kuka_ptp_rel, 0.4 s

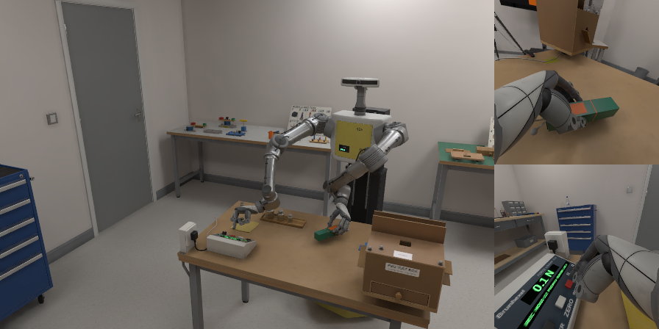R joints 80 26 -110 49 -145 62 -17, 869 -259 83, 71 0 -71, 24 -94 24, 0, tips 23 48 86, 19 51 134, 6 47 80, -11 44 71. L joints 86 23 -118 111 -144 95 27, 546 112 57, 62 -25 -74, -37 -93 0, 30, tips 15 -26 134, 25 -72 135, 7 -73 135, -11 -73 131. Torso joints 698. Base. Camera 2079 851 962, -72 -61 -32, -64 77 -1

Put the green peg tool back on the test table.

L: PTP_REL {A1 -2.22, A2 -1.36, A3 -0.95, A4 -2.61, A5 -1.75, A6 -0.72, A7 0.08}
L: GRIP(15.5)
